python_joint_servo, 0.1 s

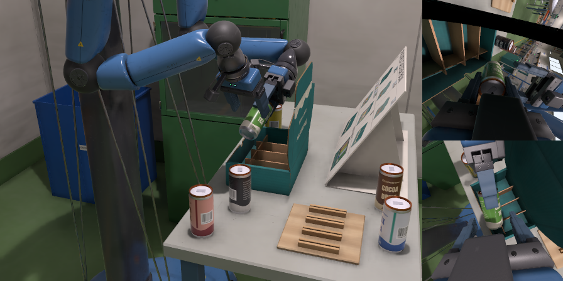R joints -16 -19 129 26 -93 -54, 326 -47 1034, 13 48 -87, 97 -26 0, 74. L joints -4 -7 99 60 -101 4, 340 9 1005, -22 -84 -50, 0 -51 86, 50. Torso joints 845. Base. Camera 626 -1092 1447, -33 85 -42, 94 35 -2
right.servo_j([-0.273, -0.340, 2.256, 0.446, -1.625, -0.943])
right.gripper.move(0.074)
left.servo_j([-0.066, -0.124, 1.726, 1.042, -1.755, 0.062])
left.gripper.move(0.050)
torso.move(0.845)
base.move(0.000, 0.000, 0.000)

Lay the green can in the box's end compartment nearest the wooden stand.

right.servo_j([-0.273, -0.341, 2.256, 0.446, -1.624, -0.944])
right.gripper.move(0.062)
left.servo_j([-0.064, -0.123, 1.725, 1.046, -1.757, 0.063])
left.gripper.move(0.045)
